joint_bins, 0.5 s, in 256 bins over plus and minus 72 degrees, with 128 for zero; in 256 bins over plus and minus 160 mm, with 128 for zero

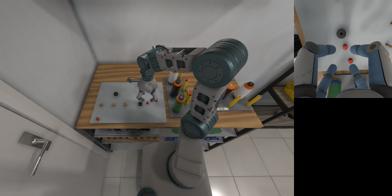R joints 15 -61 4 121 0 56 92, 434 176 103, -1 -1 -100, 69 -72 0, 54, tips 0 -36 158, 36 0 157, 0 36 158, -36 0 157. Torso joints 545. Base. Head 2 55. Camera 12 166 686, 57 2 -82, 3 -100 0

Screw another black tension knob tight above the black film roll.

120 128 140 124 129 121 121 86 128 128 128 128 128 128 128 128 128 128 128 128 128 128 128 128 128 128
